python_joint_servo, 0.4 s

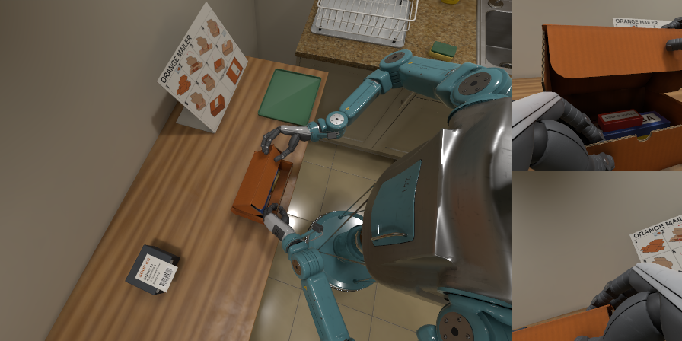R joints 39 51 -69 120 -33 -33 153, 481 -77 1077, 37 86 -34, 92 -29 26, 27, tips 17 28 124, 21 65 126, 4 75 125. L joints 16 40 -47 118 15 -36 76, 417 57 956, 10 -69 -71, -99 0 -14, 1, tips 17 -41 124, 21 -57 125, 6 -56 125. Torso joints 406. Base. Camera 378 243 1762, 18 -34 -92, -94 -32 -7
right.servo_j([0.685, 0.894, -1.198, 2.093, -0.577, -0.567, 2.666])
right.gripper.move(0.027)
right.move_thumb(0.017, 0.028, 0.124)
right.move_index(0.021, 0.065, 0.126)
right.move_middle(0.004, 0.075, 0.125)
left.servo_j([0.285, 0.694, -0.827, 2.060, 0.257, -0.633, 1.328])
left.gripper.move(0.001)
left.move_thumb(0.017, -0.041, 0.124)
left.move_index(0.021, -0.057, 0.125)
left.move_middle(0.006, -0.056, 0.125)
torso.move(0.406)
base.move(0.000, 0.000, 0.000)

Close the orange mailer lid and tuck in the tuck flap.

right.servo_j([0.626, 0.878, -1.140, 2.086, -0.588, -0.543, 2.625])
right.move_thumb(0.016, 0.027, 0.124)
right.move_index(0.021, 0.064, 0.126)
right.move_middle(0.004, 0.075, 0.126)
left.servo_j([0.175, 0.660, -0.765, 2.111, 0.043, -0.507, 1.297])
left.gripper.move(0.017)
left.move_thumb(0.015, -0.032, 0.124)
left.move_index(0.021, -0.065, 0.125)
left.move_middle(0.005, -0.063, 0.125)
